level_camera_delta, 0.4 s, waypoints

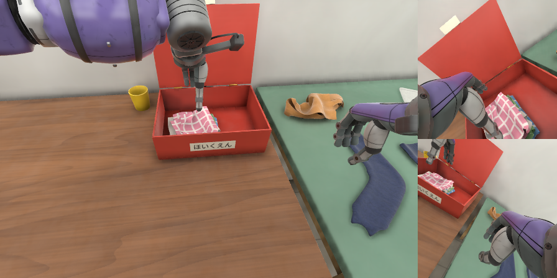R 278 297 259, 0 100 0, -2 0 100, 30, tips 15 24 124, 21 69 125, 4 69 125, -12 70 121. L -29 282 440, 0 100 0, 10 0 -100, 95, tips 15 8 124, 21 -102 125, 4 -102 125, -12 -103 122. Base. Head 9 46. Camera 431, 0 72 70, 100 0 0

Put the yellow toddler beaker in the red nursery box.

R500500500500500500501t500500500i500501500m500500500r500500500 L344477531500508500501t500500500i500500500m500500500r500500500
